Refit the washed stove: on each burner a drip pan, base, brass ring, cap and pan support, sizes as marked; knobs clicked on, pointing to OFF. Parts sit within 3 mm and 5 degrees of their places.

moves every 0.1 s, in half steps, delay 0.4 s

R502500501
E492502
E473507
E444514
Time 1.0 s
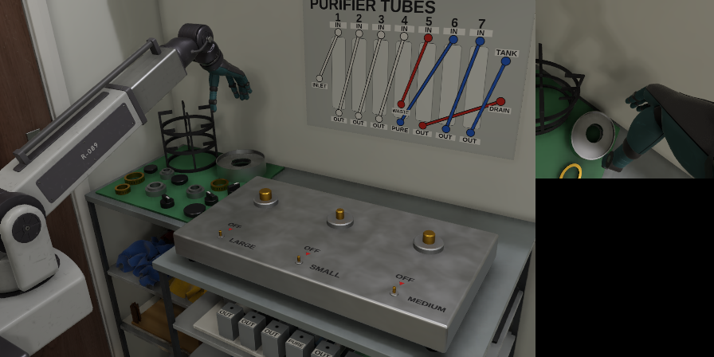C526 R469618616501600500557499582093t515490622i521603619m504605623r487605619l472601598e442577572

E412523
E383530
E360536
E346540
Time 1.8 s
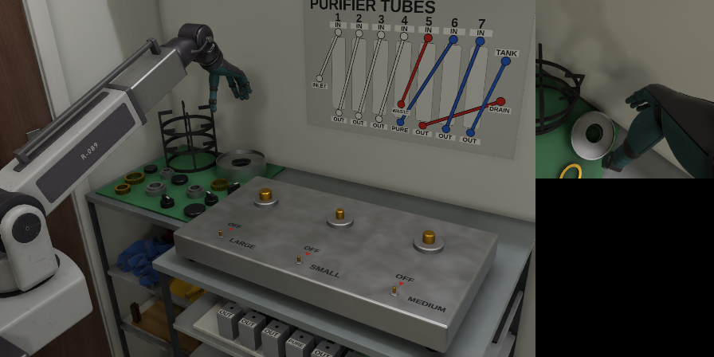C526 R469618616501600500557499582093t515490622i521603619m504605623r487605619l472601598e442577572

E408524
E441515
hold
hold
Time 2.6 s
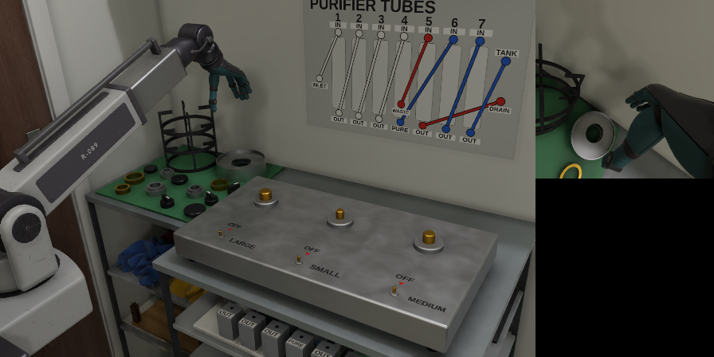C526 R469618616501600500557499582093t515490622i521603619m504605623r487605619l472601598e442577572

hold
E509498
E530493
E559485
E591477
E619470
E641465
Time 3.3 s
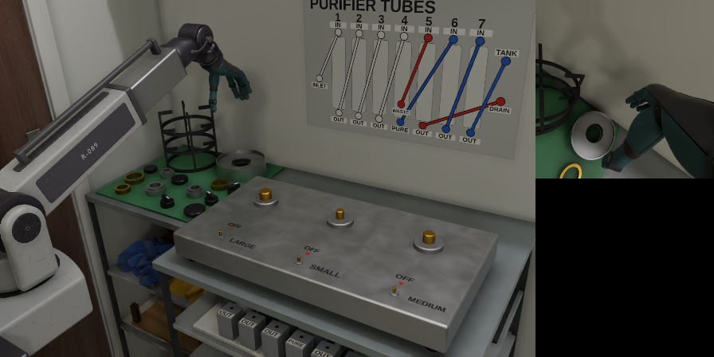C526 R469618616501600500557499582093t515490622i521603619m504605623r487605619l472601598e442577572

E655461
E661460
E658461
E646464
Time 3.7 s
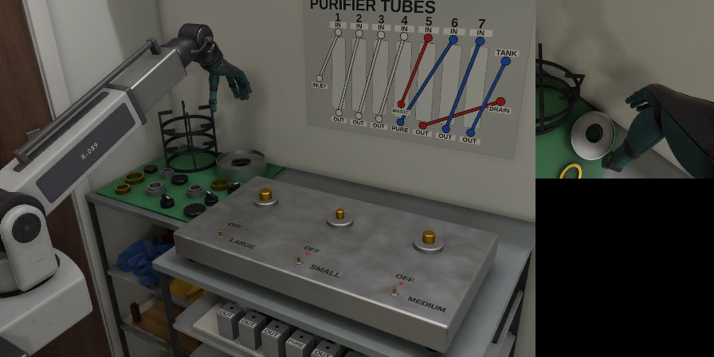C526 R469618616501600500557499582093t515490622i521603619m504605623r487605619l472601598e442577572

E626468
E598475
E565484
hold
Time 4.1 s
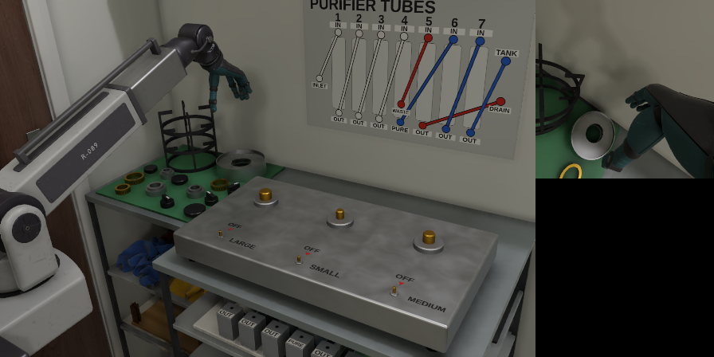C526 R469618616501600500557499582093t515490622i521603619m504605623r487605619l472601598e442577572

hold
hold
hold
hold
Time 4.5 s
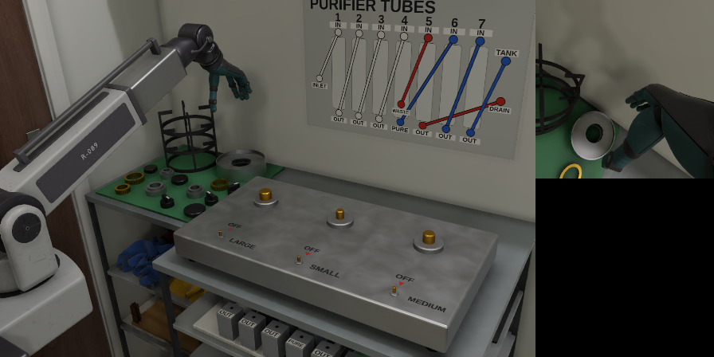C526 R469618616501600500557499582093t515490622i521603619m504605623r487605619l472601598e442577572

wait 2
B496498500
B485494500
B470488500
B458484500
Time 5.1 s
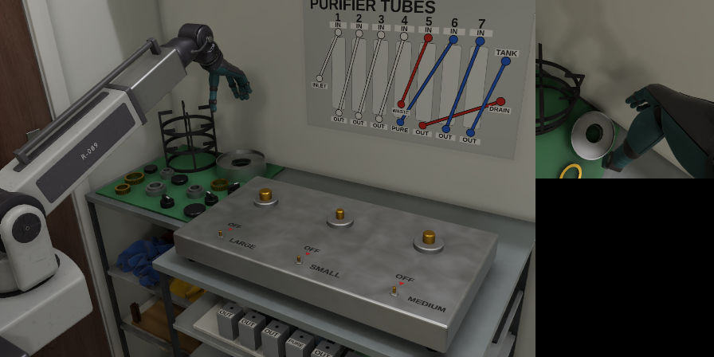C526 R469618616501600500557499582093t515490622i521603619m504605623r487605619l472601598e442577572

B454482500
B458483500
B467487501
B482493501
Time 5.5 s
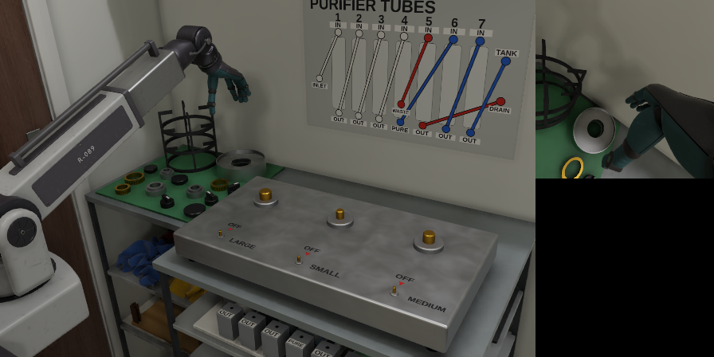C526 R467619607501600500557500582093t515490622i521603619m504605623r487605619l472601598e439577560

hold
hold
hold
hold
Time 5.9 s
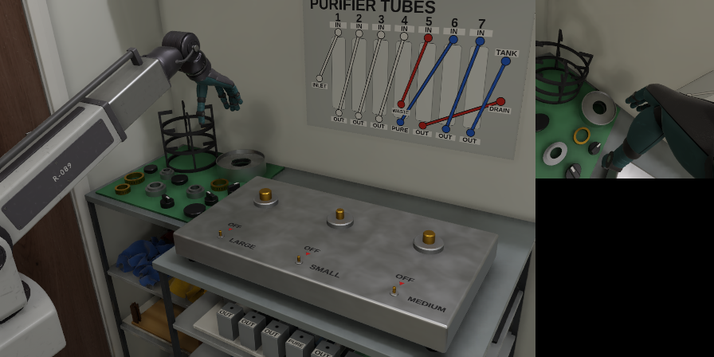C526 R462618589501600501557499582093t515490622i521603619m504605623r487605619l472601598e435577545

hold
hold
hold
hold
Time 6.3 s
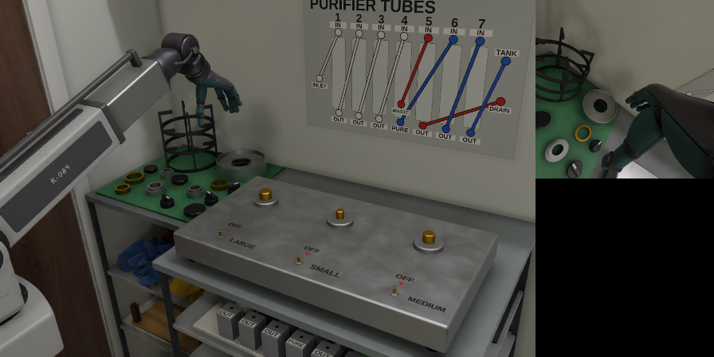C526 R462619590501600500557499582093t515490622i521603619m504605623r487605619l472601598e435577545

Rr500498501
Ri501500500m501500500r500479503l501492504
Ri502500500m502500500r500454495l502470507
Ri502500500r503436471l507443493
Rr504450461l509442472
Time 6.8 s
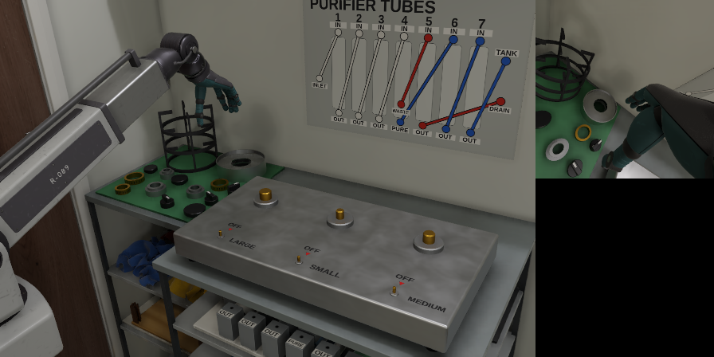C526 R462618590501600500557499582093t515490622i521603619m504605623r487605620l472601598e435577545

Rr503473464l507463470
hold
Rl502497490
R502502501t500502500i500498501m500498500r500499497l502499494
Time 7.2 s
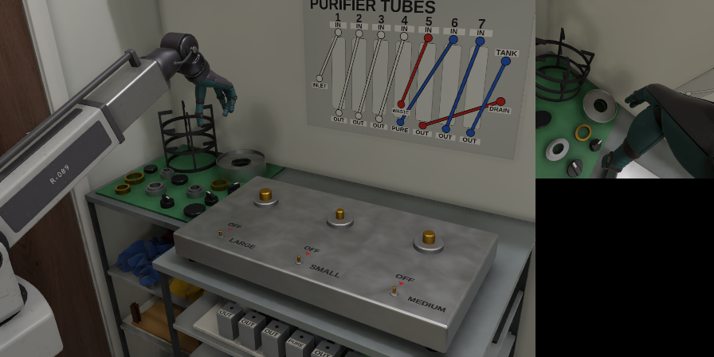C526 R462618590501600500557499582093t515490622i523603619m506605623r490540598l478547595e435577545

R500514509501504498500t500506500i500495502m500494500
R498530517504510497500t500509500i500493502m500491500
R494550528506516497500t500510500i500491502m500490500
R493566537507520495500t500511500i500490502m500489500
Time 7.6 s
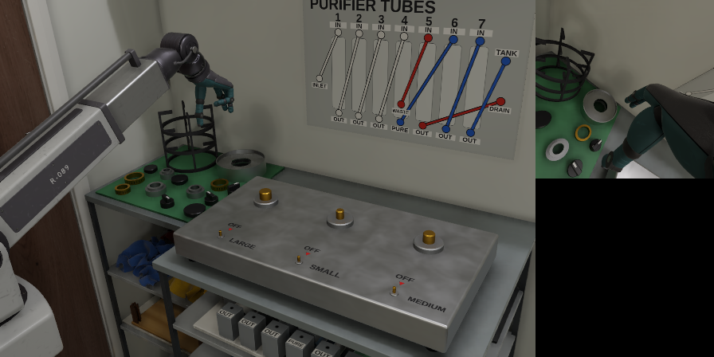C526 R462619590501600500557499582093t515490622i523603619m506605623r491532579l481533573e435577545

R492578544508524493500t500511500m501489500l501500500
R489582549508524493500t500511500i500492501m501489500
R489584549507526492500t500509500i500491501m500489500
R490582547507526490500t500506500i500489500m500489500
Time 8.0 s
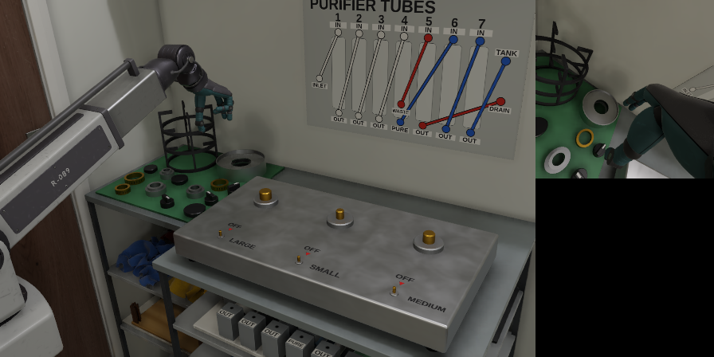C526 R461629595504600504565495576076t515502622i523593622m506593623r491532579l481533571e431587550

R491574543507522490500t500505500i500489500m500489500
R493562535506518494500t500505500i500490500m500489500
R497544521502512496500t500506500i500490500m500495500
R500526509t500507500i500495500m500494500
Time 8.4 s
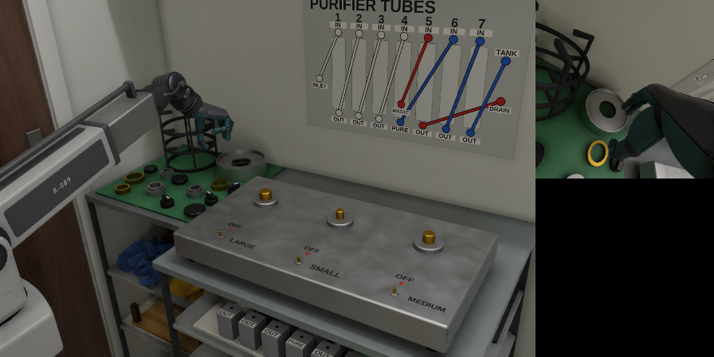C526 R459649607511599509579486560049t515514622i523580623m506577623r491532579l481532571e423604560

R502512501t500507500i500494500
Rt500508500
Rt500505500
Rt500501500i500498500m500499500
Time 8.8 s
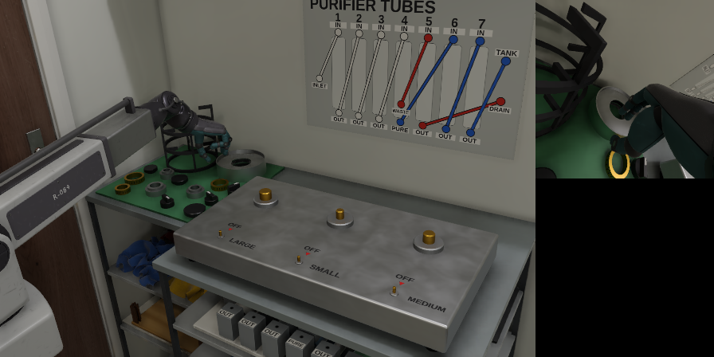C526 R458657611515599509583483554034t515520622i523570623m506569623r491532579l481532571e419613566

Rt500506498i500496499m500497499r500499498l501500499
Rt500502500i501500500m500500499r500500499l501500500
Ri500501500m500501500
hold
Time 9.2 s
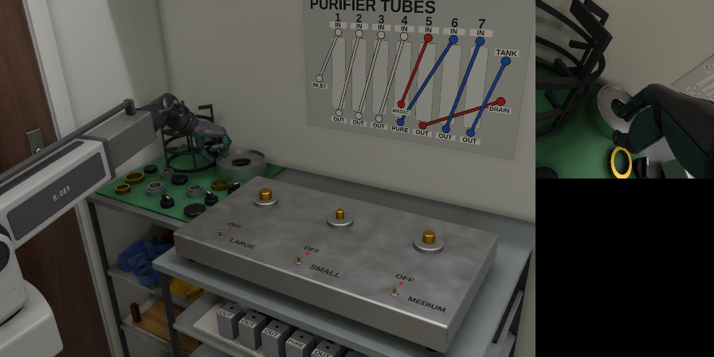C526 R458657611514599509582483554024t515527622i523566623m506566623r491532579l481532571e419614566

Ri500501500
hold
R503502499
hold
R503500499
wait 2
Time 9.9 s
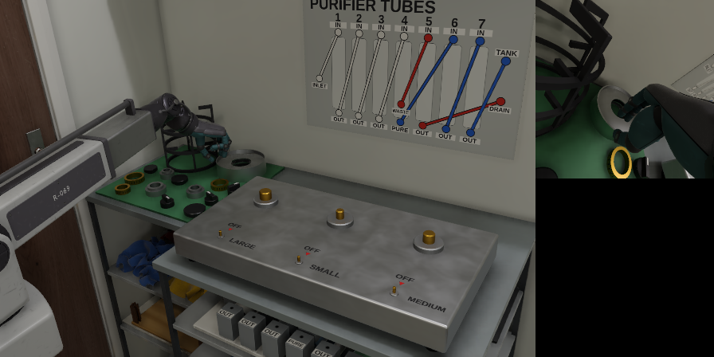C526 R458657611514599509582483554022t515529622i524566623m506566623r491532578l482532570e419614566

R502502501t500501500
R502516501t500505500i500497500m500496500
R500532500503500499500t500506500i500495500m500495500
R500536500t500506500m500495500
R500530500t500505500i500495499m500495500
R502516501t500504500i500495499m500495500
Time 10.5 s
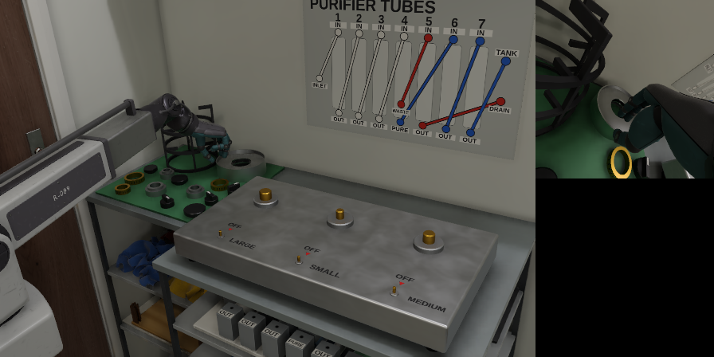C526 R458659611514599509582483554020t515530622i524566623m506566623r491532578l482532570e419615566

Rt499505500m500495500
Rt499505500i500499500m500495500
Rt500505500i500497499m500495500
Rt500504500i500495499m500495500
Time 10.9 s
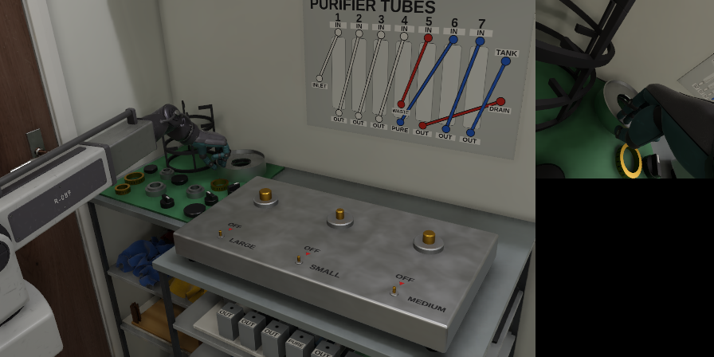C526 R458665611515598510582482554007t516537622i524559622m506559623r491532578l482532570e419620566

Rt500500499i500496499m500500499
Rt501511495i499498499m499495497l501500500
Rt504529484i497490496m498486492r500499496l501500497
Rt508542471i495481492m498478487l502499496
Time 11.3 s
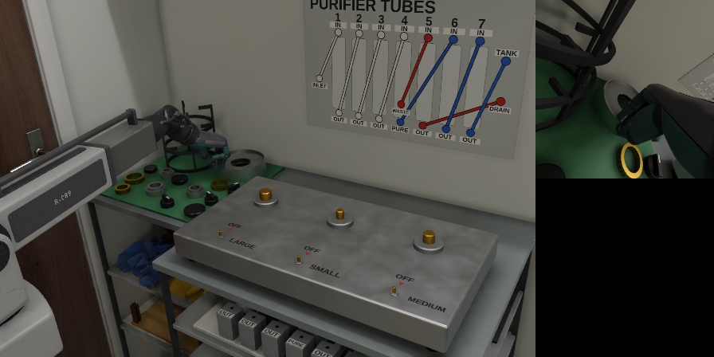C526 R458665611515598510582482554000t515540623i524556621m507554624r491532578l482532570e419620566

Rt508543468i495478490m497476485r500499496
Ri495478490m495475484r500499496l502500496
Rr500499496l501499496
R503496499r500499496l501499496
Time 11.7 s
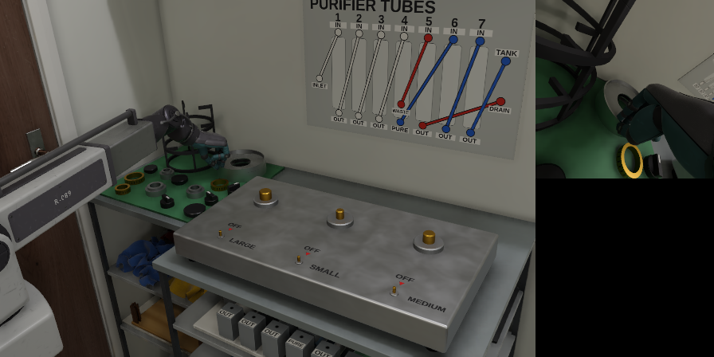C526 R458665611515598510582482554000t516543621i524555621m508554623r491531576l482532568e419620566

R504480497i496477489r500499496l501500496
R507462492r500499496l501500496
R522448471500504500500r500499496
R540440447500506500500r500499496l500500497
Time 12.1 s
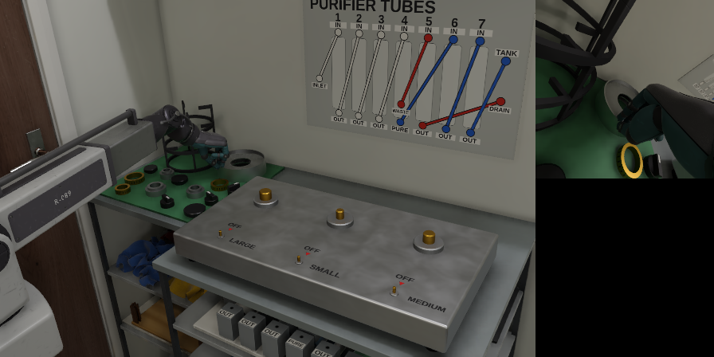C526 R458665611515598510582482554000t515544621i523555621m507553623r491530572l483531563e419620566

R554444429500508500500r500500496
R562454420500510500500
R564462416500510500500r500500497
R566468415500510500500
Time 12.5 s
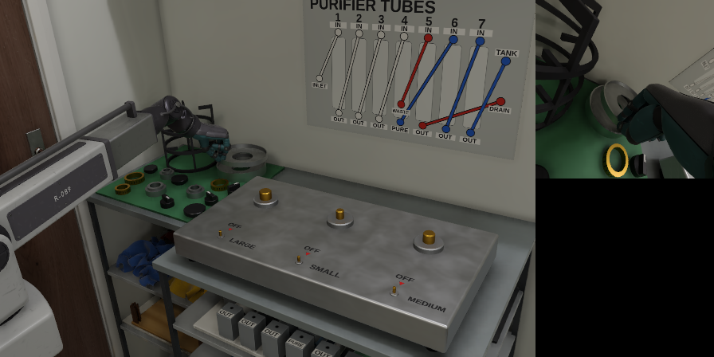C526 R462654605515598510584482552000t515544621i522555621m507553623r492528568l483531558e422612561

R567472414500510500500
R567474414498510499500
R566474413498510499500
R567476414498510499500
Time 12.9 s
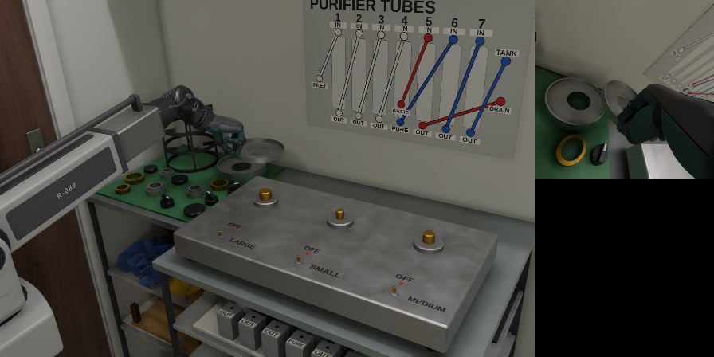C526 R476646587515598509587483546000t515544621i522555621m507553623r492528565l483531557e432604546

R567478414501510498500
R567478414501510498500
R566480413498510499500
R567478414498510499500
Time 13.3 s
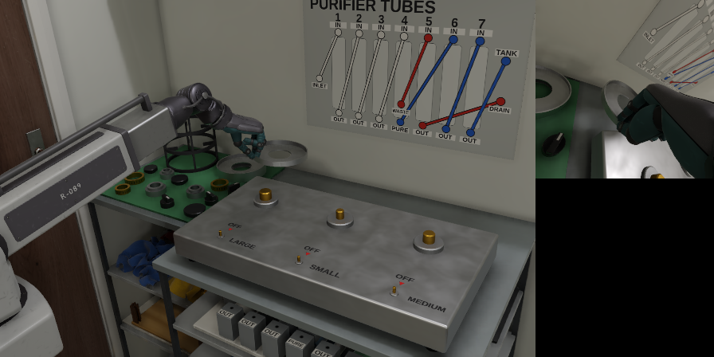C526 R490640568515599507590483539000t515544621i522555621m507553623r492528565l483531557e442600532

R567478414500510500500
R567478414498510499500t507541470m497475483r500501498
R567480414498510499500
R567480414500510500500
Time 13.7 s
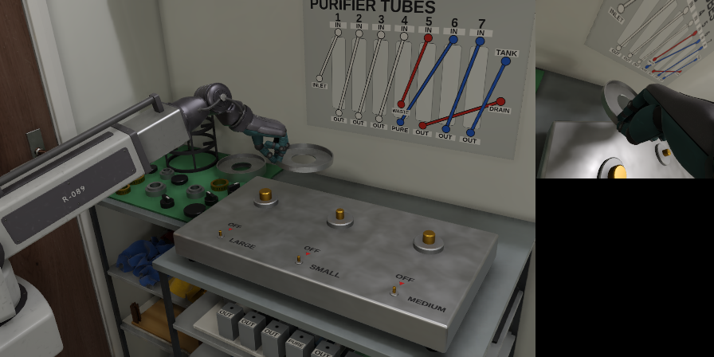C526 R504635549516598506593483533000t515544621i522555621m507553623r492528565l483531557e452596518

R566478413501510498500
R566478413499510497500
R567480414498510499500
R567480414498510499500
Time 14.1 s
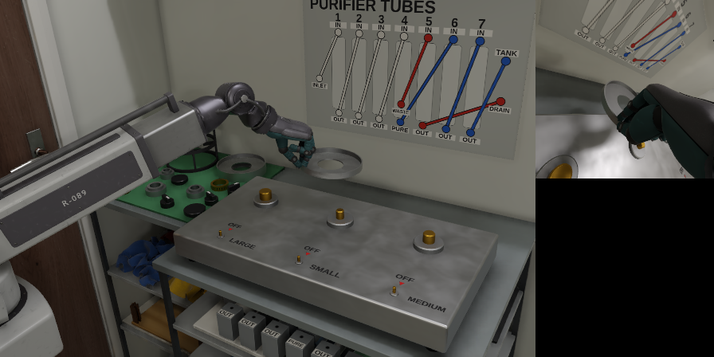C526 R519631530516599505595483526000t515544621i522555621m506553623r492529564l483531556e464592504

R567480414498510499500
R567482414498510499500
R567484414499510497500
R567486414501510498500
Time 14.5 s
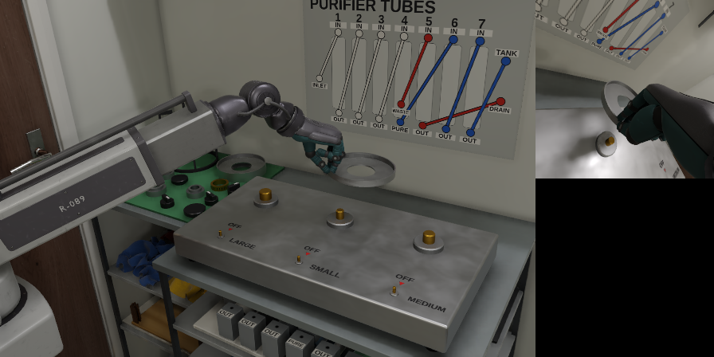C526 R533626511516599504597483519000t515544621i522555621m506553623r492529564l483531556e476588491

R567492414500510500500
R565500414498510499500
R554516429499510497500
R543528446499508497500
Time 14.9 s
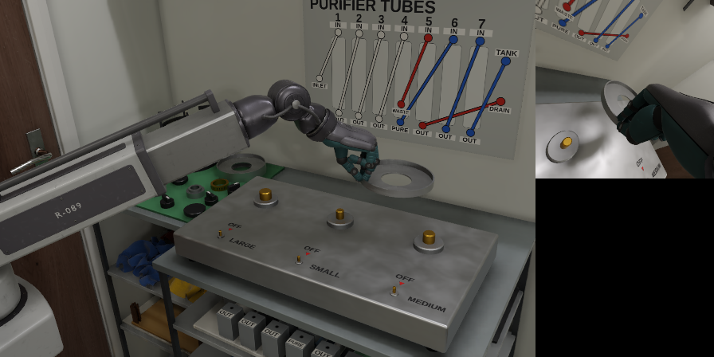C526 R548623491517599503598483512000t515544621i522555621m506553623r492529564l483531556e489585477

R524534472
R507532490
R499518502
hold
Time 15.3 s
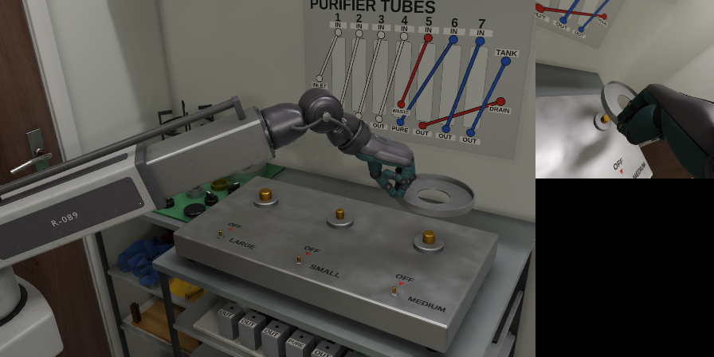C526 R560627474517598502598483505000t515544621i522555621m506553623r492529564l483531556e500587466

R500500504
hold
hold
hold
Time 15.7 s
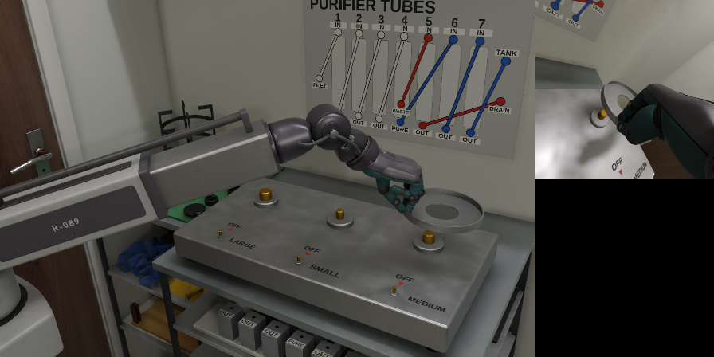C526 R561630474518598502598482505000t515544621i522555621m506553623r492529564l483531556e500591465

Rt507540471i496478490m497474483
hold
R498500504
hold
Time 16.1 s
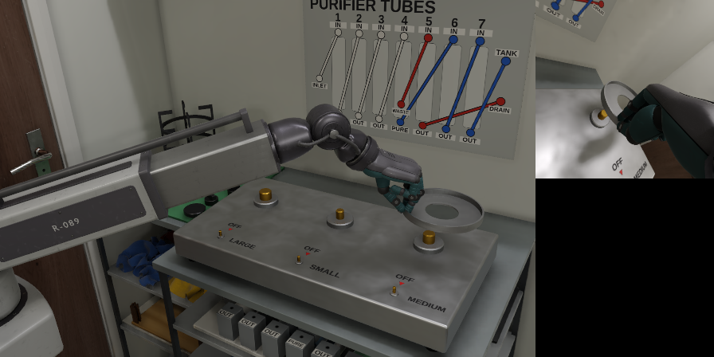C526 R561630474518598501598482505000t515544621i522555621m506553623r492529564l483531556e500591465

R498498504i495480491m497474482
hold
hold
R493518508500500496500t506540471i495478490
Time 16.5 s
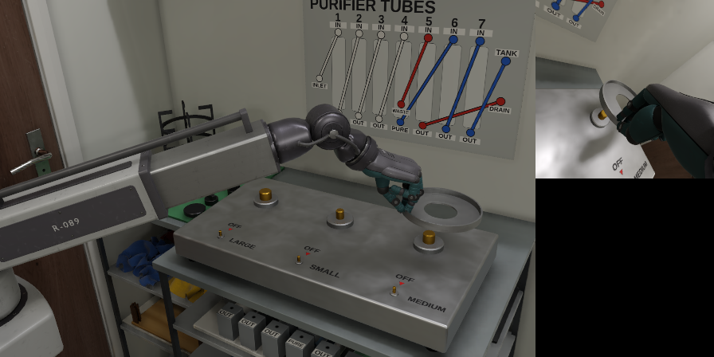C526 R560630474518598501598482505000t515543621i524555621m507553623r492529564l483531556e500591465

R487538516499500490500
R480564524498500483500
R477584526497500480500i495480490m497473481
R481578519500500484500
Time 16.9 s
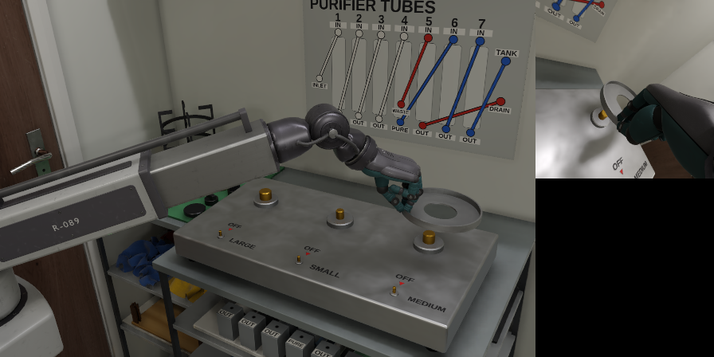C526 R560632475519598502598481505000t515544621i523555621m506553623r492529564l483531556e499593466

R490560510
R498540504
R502524501
R504512500
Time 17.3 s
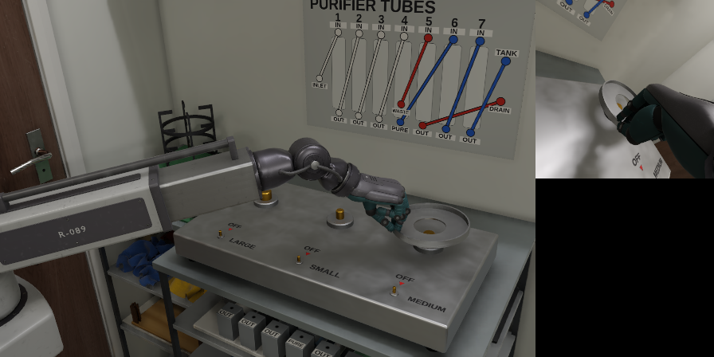C526 R556647479530595500595470506000t514544621i524555621m506554623r492529564l483531556e490610469

R506504501
R508500502499500502500
R508500502499500506500
R505502503499500511500
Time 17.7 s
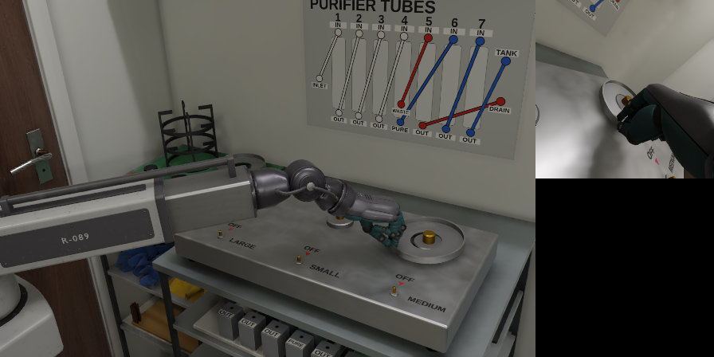C526 R556653479531595501595469506000t514544621i524555621m506553623r492529564l483531556e490615469

R501504503500500513500
hold
hold
hold
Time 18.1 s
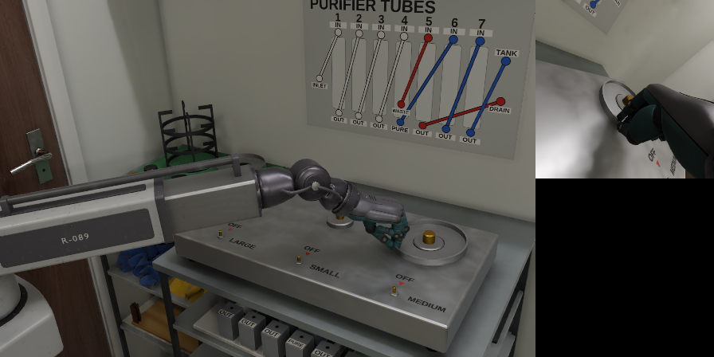C526 R557654479527596500596473506000t514544621i524555621m506554623r492529564l483531556e493614470

Rt503522489i498489496m498485492r500500499
R501498503t499500500i500499500m500501500r500499500
Rt500499500i500501500r499500500
R501494503m499501500r500500499
R499480502t500500499i499501499m499500499r500501500
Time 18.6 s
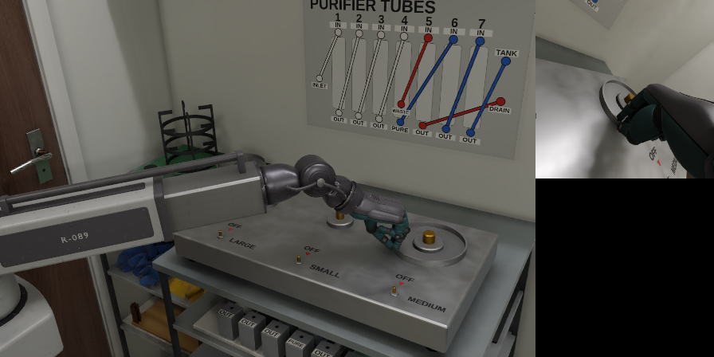C526 R557654479523597500597477506000t514543621i524555621m507554623r492529564l483531556e494613470

R498464504m500501499
R488454518t500496499i500505500m499505499l500500501
R473448538500496500500t500489500i500513501m499510499r500500503l500500502
R453460561499492502500t500488501i500514502l500500508
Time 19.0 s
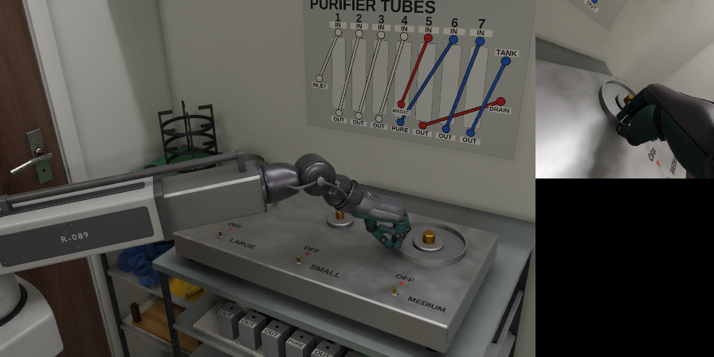C526 R557651480523597500597477506001t515541622i524558621m507557624r492529565l483531557e494612470

R442474578499490502500t500492501m500505500r499501510l500500508
R437486586499490502500l500501509
R436492588502490501500i500500501r499502506
R436498588502490501500i500499500r500501503l500502505
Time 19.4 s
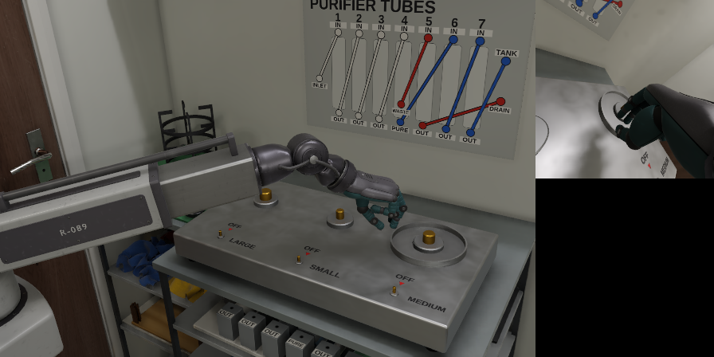C526 R551643487523597501597477509019t515533621i524569622m506565623r492529568l483531559e489603475

R435500586501490503500i500498500r500501502l500501502
R435504586501490503500i500497500l500501502
R436506588501490503500l500501502
R436506588501490503500i500497500
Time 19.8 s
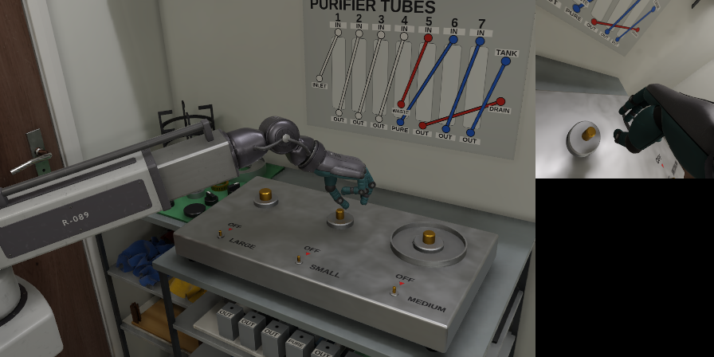C526 R538640506523597502596477515025t514529622i524572623m506566623r491531577l482531568e477602488

R437506586499490502500i500497500l500500501
R437508586499490502500
R437508586501490503500
R435508586502490501500
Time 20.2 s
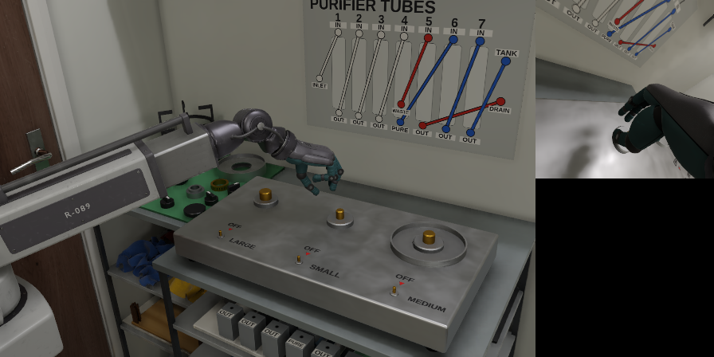C526 R523641524521598504595479522023t514529622i524569623m506566623r491532578l482532570e465602501

R435508586502488501500
R437508586501488503500
R437508586501490503500
R437508586501490503500
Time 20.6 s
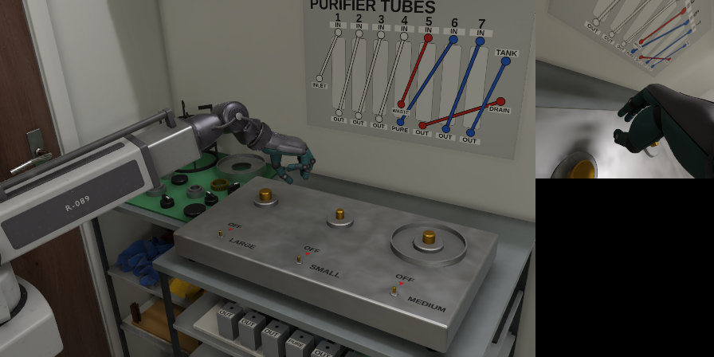C526 R509643543520598505593479529022t514529622i524566623m506566623r491532578l482532570e454603514

R437506586501490503500
R437506586501490503500
R438508585501490503500
R438510585501490503500
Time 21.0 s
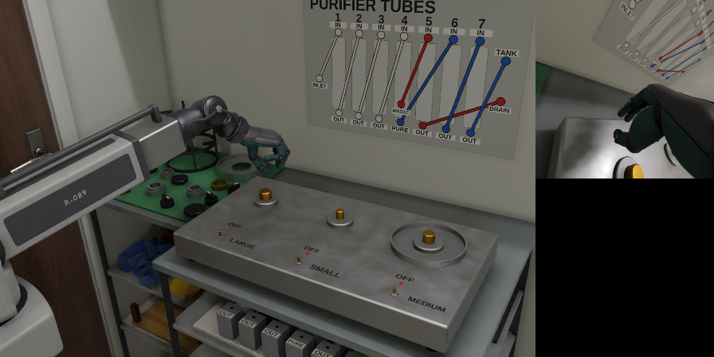C526 R495645562519598507591480536022t514529622i524566623m506566623r491532578l482532570e444604527

R437512586500490500500
R437514586500490500500
R438518585501490503500
R439522583501488503500
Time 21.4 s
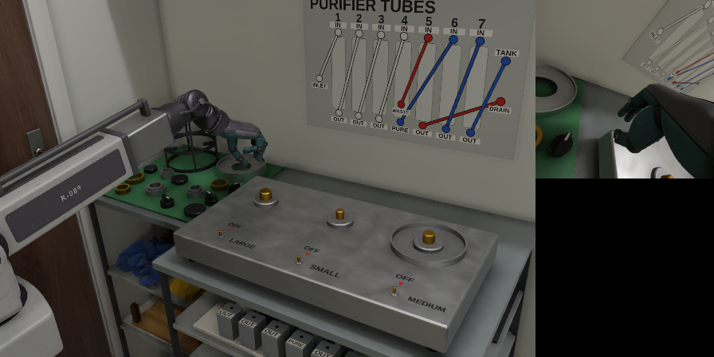C526 R481646580517598508588481543022t514529622i524566623m506566623r491532578l482532570e435605541

R440526581501490503500
R447536572501492503500
R458544557502492501500
R476540532
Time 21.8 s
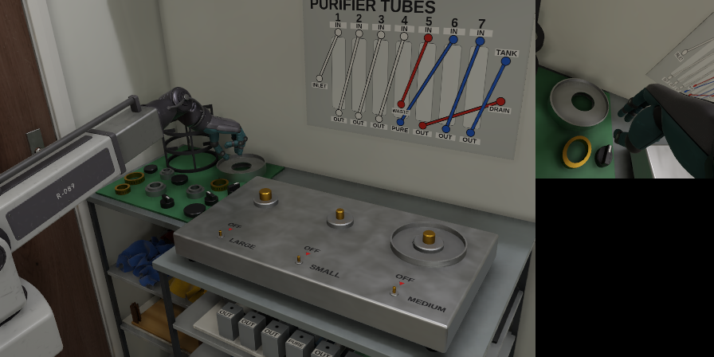C526 R465651601516598509585482550022t514529622i524566623m506566623r491532578l482532570e425608556

R493532510
R502516501
hold
hold
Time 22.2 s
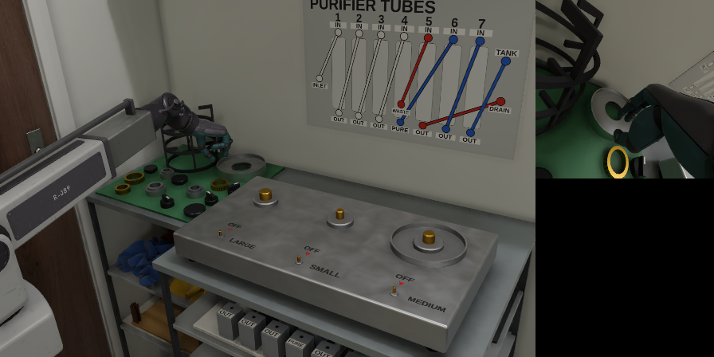C526 R458658611515598510583482553022t514529622i524566623m506566623r491532578l482532570e419615566

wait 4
R504502497
hold
hold
hold
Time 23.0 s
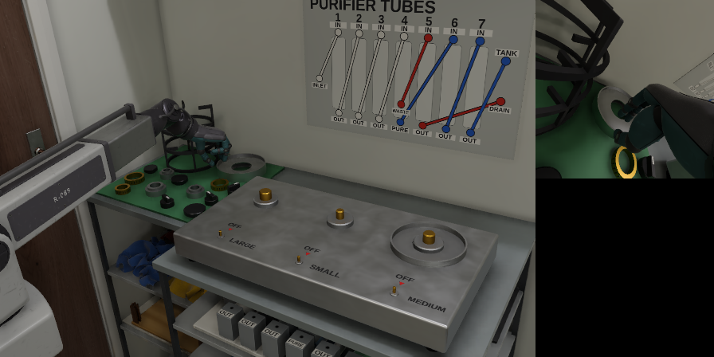C526 R458660611515598510582482554022t514529622i524566623m506566623r491532578l482532570e419617566

R501518498t501504500i500494499m500497500
R502534496t501505500i500493499m500495500
R503538499t500505500m500495500
R503530499t500505500m500495500
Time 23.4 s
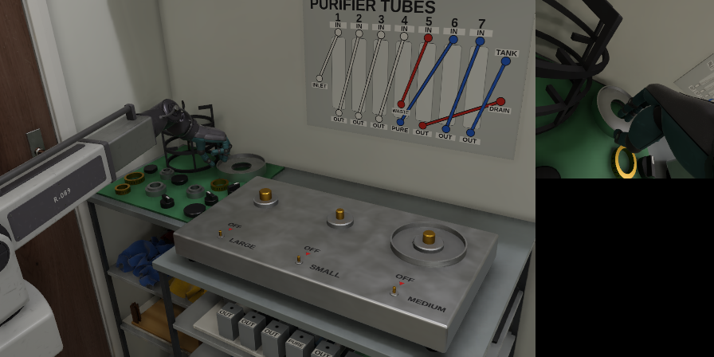C526 R458661611515598510583482554022t514529622i524566623m506566623r491532578l482532570e419617565

R503518499t500504500i500497499m500495500
Rt500504500i500496499m500495500
Rt500504500m500495500
R500500500499500502500t500505500i500501500m500495500
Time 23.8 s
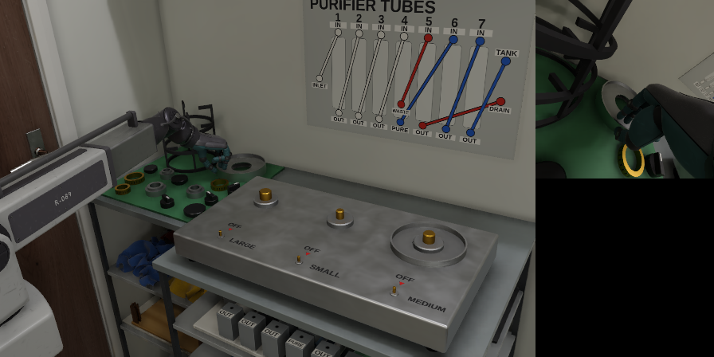C526 R458668611515598510583482554010t515535622i524560622m506561623r491532578l482532570e419623565

Rt500505500m500495500
Rt500500499
Rt500500499m500499499
Ri500501501
